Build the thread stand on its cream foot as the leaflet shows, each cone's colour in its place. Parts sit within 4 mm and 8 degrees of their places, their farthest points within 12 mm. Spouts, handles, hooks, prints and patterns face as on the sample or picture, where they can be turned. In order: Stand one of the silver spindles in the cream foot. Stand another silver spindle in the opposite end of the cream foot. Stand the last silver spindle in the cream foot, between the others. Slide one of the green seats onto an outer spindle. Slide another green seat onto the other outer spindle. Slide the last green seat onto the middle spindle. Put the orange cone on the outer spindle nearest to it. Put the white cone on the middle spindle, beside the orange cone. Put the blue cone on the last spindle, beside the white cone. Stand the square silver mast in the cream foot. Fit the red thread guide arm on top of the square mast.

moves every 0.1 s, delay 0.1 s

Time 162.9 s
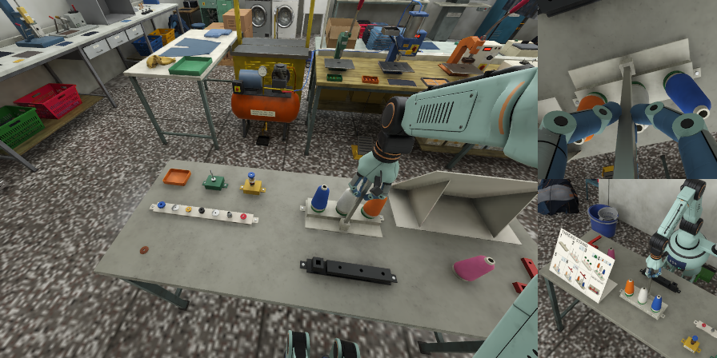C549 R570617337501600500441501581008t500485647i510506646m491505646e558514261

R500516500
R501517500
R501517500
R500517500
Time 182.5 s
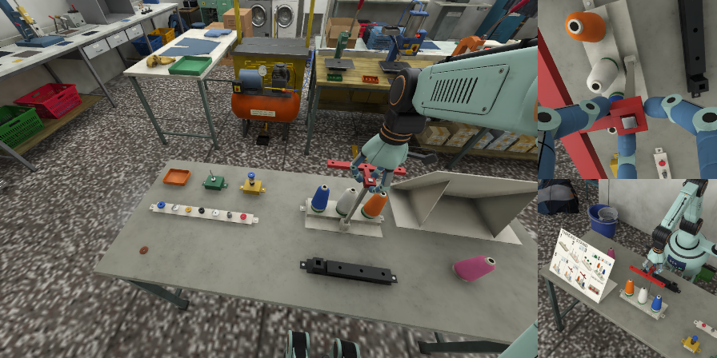C549 R570604338503600501420503440033t500473646i523513645m482510645e557512255

Rt500498500i502501501m493504501
R500498500t500494500i505503501m492505500
R500492500t500488500i510506501m488507500
R500483499
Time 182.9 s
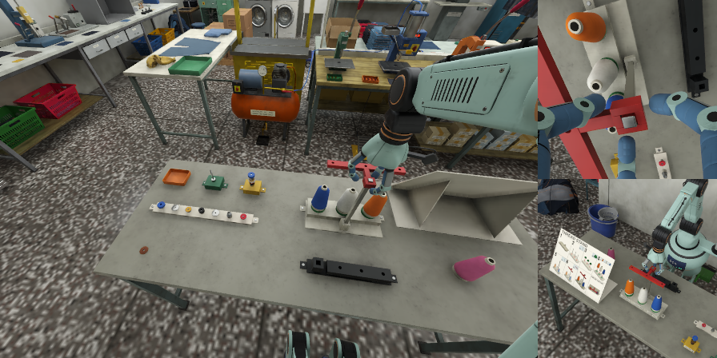C549 R570603338503600501420503440049t500467647i528516646m472516646e557512255

R500473498i507504500
R499467495m497502500
R498468486
R497473477
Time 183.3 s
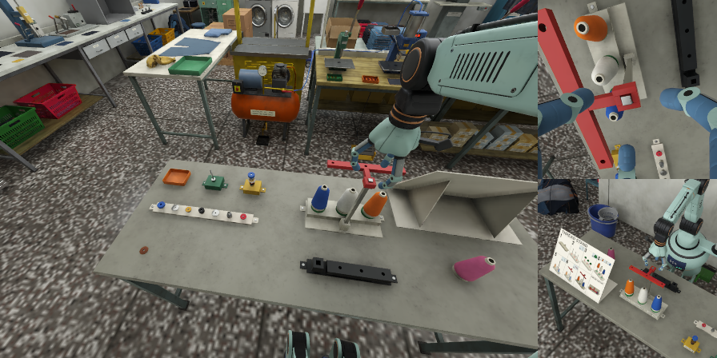C549 R569591336503600501420503440069t500457646i537521647m463521646e556511251

R496483470
R495491467
R496496474
R497497483
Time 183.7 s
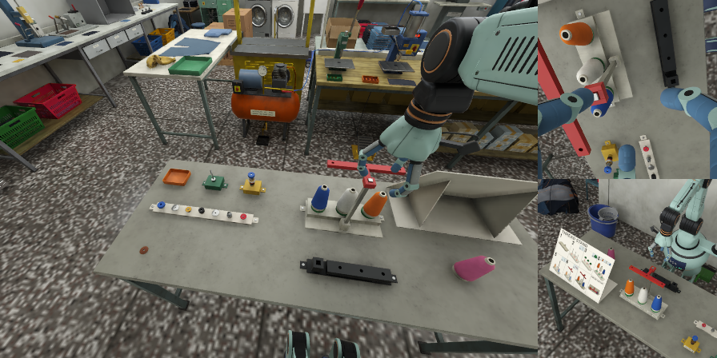C549 R567584324503600502420503440069t500457646i537521647m463521647e555507238

R499499492
hold
hold
hold
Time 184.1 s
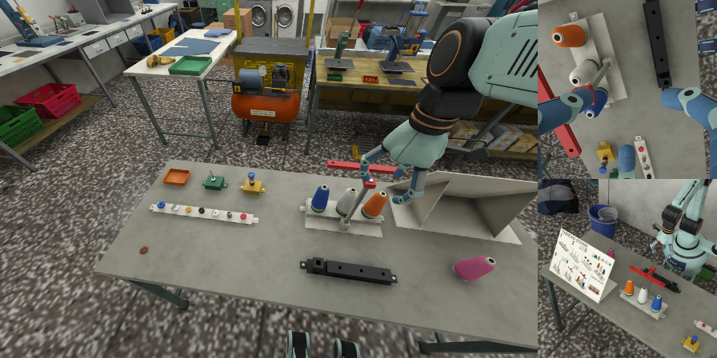C549 R567584320503600501420503440069t500457646i537521647m463521647e554506233

hold
hold
hold
hold
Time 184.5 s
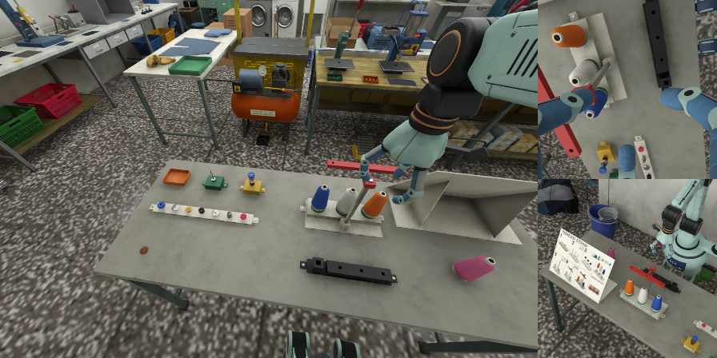C549 R567584320503600501420503440069t500457646i537521647m463521647e554506234

hold
hold
hold
hold
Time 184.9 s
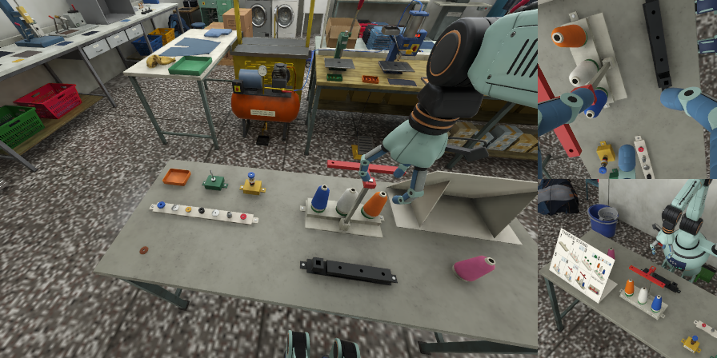C549 R567584320503600501420503440069t500457646i537521647m463521647e554506234

done
